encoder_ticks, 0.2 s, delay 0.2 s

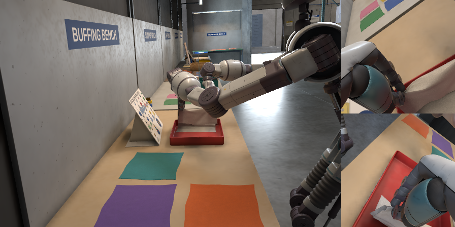R joints 68 62 -49 101 107 -84 -73, 596 -314 144, -1 0 -100, -24 97 0, 0, tips 21 51 152, 29 67 154, 6 66 153. L joints 83 -1 -56 64 64 -70 -26, 784 -267 144, 0 0 -100, -23 97 0, 0, tips 22 -51 151, 29 -70 154, 6 -68 152. Torso joints 489. Base. Camera 208 1539 586, 33 -91 -24, -94 -33 -5
2822,2754,1493,3203,3264,1097,1220,0,21,51,152,29,67,154,6,66,153,2993,2034,1409,2779,2774,1246,1748,0,22,-51,151,29,-70,154,6,-68,152,489,0,0,2048

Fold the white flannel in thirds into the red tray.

2808,2760,1491,3171,3263,1100,1178,0,23,64,147,29,56,150,6,64,152,3026,2022,1333,2725,2830,1313,1747,0,24,-62,147,29,-61,150,6,-66,152,490,0,0,2048
